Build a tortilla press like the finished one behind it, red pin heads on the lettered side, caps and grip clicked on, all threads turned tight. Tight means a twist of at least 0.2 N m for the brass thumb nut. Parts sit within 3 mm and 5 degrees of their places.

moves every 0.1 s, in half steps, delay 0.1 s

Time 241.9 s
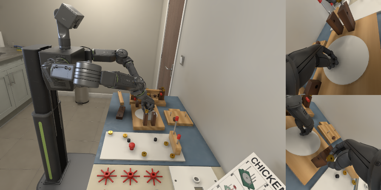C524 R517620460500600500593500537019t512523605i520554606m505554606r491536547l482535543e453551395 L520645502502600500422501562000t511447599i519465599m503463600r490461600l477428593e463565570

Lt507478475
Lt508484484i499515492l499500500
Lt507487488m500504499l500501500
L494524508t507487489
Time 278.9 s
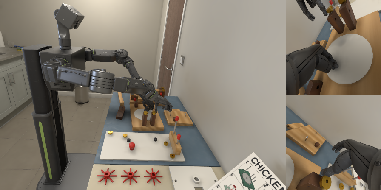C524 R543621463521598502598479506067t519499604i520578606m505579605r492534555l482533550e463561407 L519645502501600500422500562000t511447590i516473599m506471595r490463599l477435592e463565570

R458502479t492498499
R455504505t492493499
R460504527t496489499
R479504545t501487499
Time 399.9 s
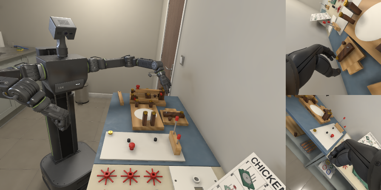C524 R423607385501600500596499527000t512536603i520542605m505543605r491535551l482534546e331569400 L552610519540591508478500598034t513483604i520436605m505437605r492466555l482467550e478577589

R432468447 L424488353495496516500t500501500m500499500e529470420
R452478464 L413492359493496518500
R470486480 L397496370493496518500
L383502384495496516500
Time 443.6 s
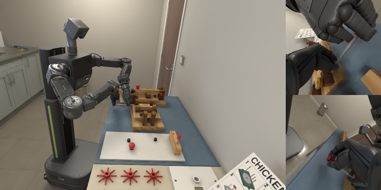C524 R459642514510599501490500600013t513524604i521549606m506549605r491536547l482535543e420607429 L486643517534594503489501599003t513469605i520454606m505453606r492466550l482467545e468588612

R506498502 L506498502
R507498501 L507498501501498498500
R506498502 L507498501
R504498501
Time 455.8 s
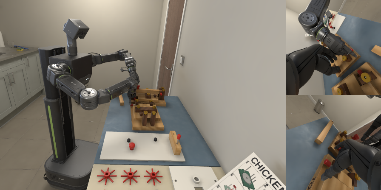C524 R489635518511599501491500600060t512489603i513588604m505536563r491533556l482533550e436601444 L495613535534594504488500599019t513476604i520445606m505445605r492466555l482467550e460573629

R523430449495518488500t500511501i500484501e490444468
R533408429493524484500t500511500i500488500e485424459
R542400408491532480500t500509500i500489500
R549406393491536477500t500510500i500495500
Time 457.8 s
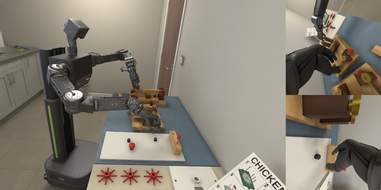C524 R531637432540572443582500558020t513517604i513561605m505536562r491534556l482533550e422598428 L495613535534594504488500599019t513476604i520445606m505445605r492466555l482467550e459573629

R500526497497502497500
R497512500
hold
R497500503500500500500
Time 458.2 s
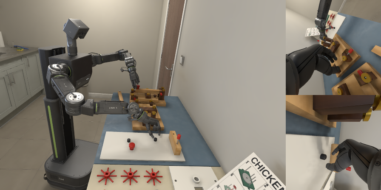C524 R532642432541570442582500557020t513517604i513561605m505536562r491534556l482533550e423602429 L495613535534594504488500599019t513476604i520445606m505445605r492466555l482467550e459573629

hold
R499498502
hold
R497506500t500506500i500495500
R497520500
R497530500i500495500
R499532502t500504500i500494500e505508509
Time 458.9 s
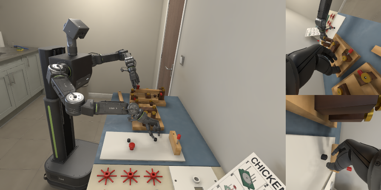C524 R532644432540570442582500557014t513521605i513558606m505536562r491534556l482533550e423602429 L495613535534594504488500599019t513476604i520445606m505445605r492466555l482467550e459573629

R497524503t500504500i500495500
Rt500504500i501494500
Rt500504500i501494500
R497500500t500503499i500495499
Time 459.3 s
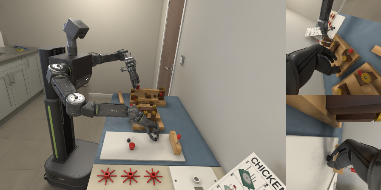C524 R532648432540570442582500557007t513525605i513553606m505536562r491534556l482533550e423604430 L495613535534594504488500599019t513476604i520445606m505445605r492466555l482467550e460573629

Rt501508498i501491497m500500498r500500498l500500498
Rt502511497i502490496m500500497l501500498
Rr500500497
Rt502513496i502489496m500500497l501500498
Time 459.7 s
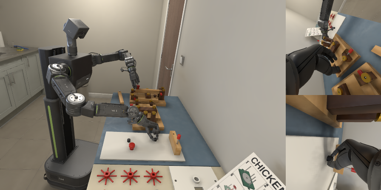C524 R532648432540570442582500557006t512525605i513551605m505537561r491534554l482533549e423604430 L495613535534594504488500599019t513476604i520445606m505445605r492466555l482467550e460573629

Ri501489497m500500497r500500498
Rt502512497r500500498l500500498
Rm500500497r500500498l500500498
hold
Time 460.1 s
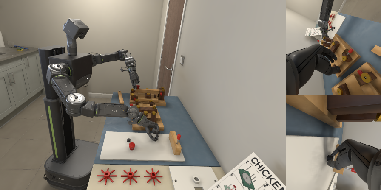C524 R532648432540570442582500557006t513526604i513551606m506537557r492534552l482533547e423604430 L495613535534594504488500599019t513476604i520445606m505445605r492466555l482467550e460573629

Ri502488496m500500498r500500498l500501498
Rm500500498r500500498
R497498500
R497488500506504499500m500501498r500501498l500501498
R498476499513508500500
R500476497527516499500
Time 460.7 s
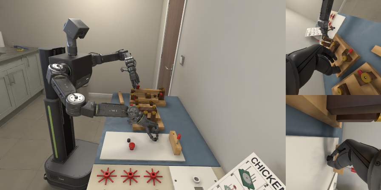C524 R532648432540571442582500557006t513526605i513551606m506537554r492534549l482534544e423604430 L495613535534594504488500599019t513476604i520445606m505445605r492466555l482467550e460573629

R500482497537522499500
R500490497548528498500
R500494497552532499500r500501499
R500494497554534497500
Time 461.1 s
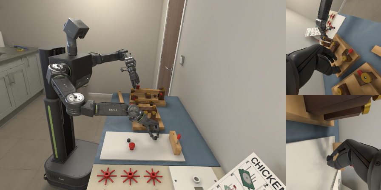C524 R532645431535580452588490546006t513526605i513551606m506538553r492535548l482535543e423603430 L495613535534594504488500599019t513476604i520445606m505445605r492466555l482467550e460573629

R499496494555534499500
R499496494557534497500
R498498493557534497500
R497496495555534496500
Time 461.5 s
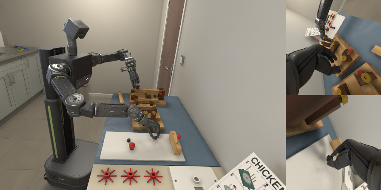C524 R532645431529592473595477523006t513526605i513551606m506538553r492535547l482535542e423605431 L495613535534594504488500599019t513476604i520445606m505445605r492466555l482467550e460573629

R498496493554534497500
R497498495555534499500
R497498495555534499500
R497498495555534499500
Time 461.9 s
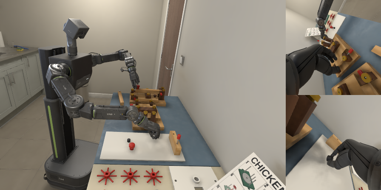C524 R532645431527596498596472496006t513526605i513551606m506538553r492535547l482535542e422607431 L495613535534594504488500599019t513476604i520445606m505445605r492466555l482467550e460573629

R497500495557534497500e497508500
R497500495557534497500
R497500495554536497500
R497500495554534497500
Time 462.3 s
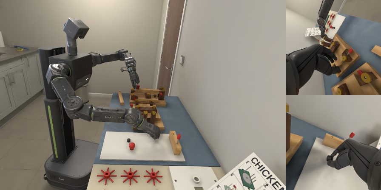C524 R532645431531592523592477469006t513526605i513551606m506538553r492535547l482535542e421608431 L495613535534594504488500599019t513476604i520445606m505445605r492466555l482467550e460573629

R495500496554534497500
R495500496551532498500
R495502496545528498500
R497504497538524498500
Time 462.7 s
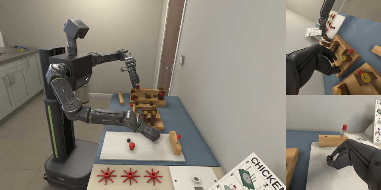C524 R532645430539581543584489446006t513526605i513551606m506538553r492535547l482535542e420611430 L495613535534594504488500599019t513476604i520445606m505445605r492466555l482467550e460573629

R496510499530518498500
R497516500518512500500
R496518502
R496514502503502500500
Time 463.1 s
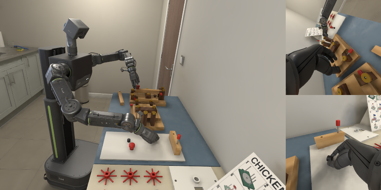C524 R532646430545572553577499436006t513526605i513551606m506538553r492535547l482535542e419613431 L495613535534594504488500599019t513476604i520445606m505445605r492466555l482467550e460573629

hold
hold
R499498502
hold
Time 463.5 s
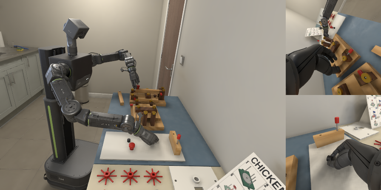C524 R531648430546571554576500435006t513526605i513551606m506538553r492535547l482535542e418614431 L495613535534594504488500599019t513476604i520445606m505445605r492466555l482467550e460573629

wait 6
R497498503
hold
hold
hold
Rt500509497i501491497
Rt500503499i500497499
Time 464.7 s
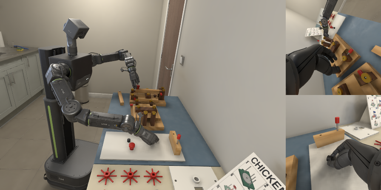C524 R532648430546571554576500435006t513526605i513551606m506538553r492535547l482535542e419614431 L495613535534594504488500599019t513476604i520445606m505445605r492466555l482467550e460573629

Rt500499500i500501500
R496496502499500502500t500499500i500501500
R497496503488500511500t500498500i500502500
R499494504476500519500t501498500i500502500
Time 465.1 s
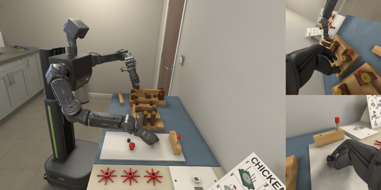C524 R532648430546571553576500435009t513524605i513553606m506538553r492535547l482535542e419614431 L495613535534594504488500599019t513476604i520445606m505445605r492466555l482467550e460573629

R502492507467500527500t501496500i500505500m500500501r500500501l500500501
R502492507462500531500t500498500m500500502r500498503l501498502
R502492507461500532500i500502500m500499506r500499505l500499503
R502494507461500532500m500500505r500499503l501498503
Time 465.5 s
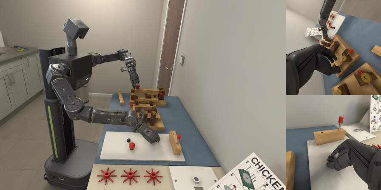C524 R532648431535584542576500435014t513521605i513557606m506538554r492535548l482535543e422610432 L495613535534594504488500599019t513476604i520445606m505445605r492466555l482467550e460573629

R502494507461500532500m500500503r500500502l500499504
R501494506462500531500m500500502r500501503
R500494503472500521500r500500503l500500503
Rm500500502
